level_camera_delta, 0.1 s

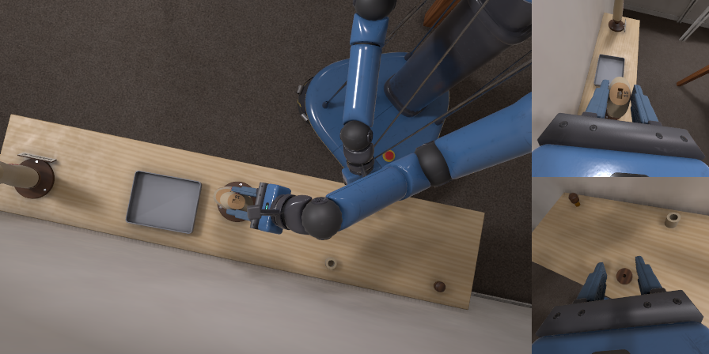R 276 1317 42, 24 64 -73, -95 0 -31, 50. L -61 1046 37, -74 65 16, 22 0 98, 38. Base. Camera 1389, 0 100 9, 100 0 0

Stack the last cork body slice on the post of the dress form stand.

L487501509500499501477 B500500500
